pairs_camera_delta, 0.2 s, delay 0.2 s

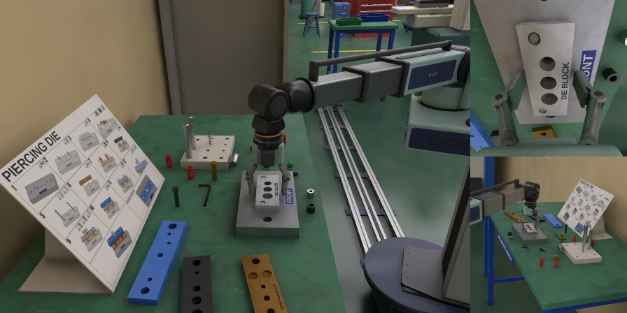R 81 82 925, 4 89 46, 100 1 -9, 68. Base. Camera 556, -4 -89 -46

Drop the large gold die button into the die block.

position x=-1 y=-18 z=-8
